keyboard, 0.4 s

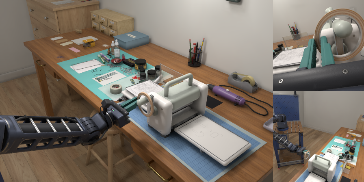R -9 549 848, 78 -16 60, 61 0 -79, 11. Camera 705, -1 51 86, 100 2 0

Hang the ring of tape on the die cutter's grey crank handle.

> z19
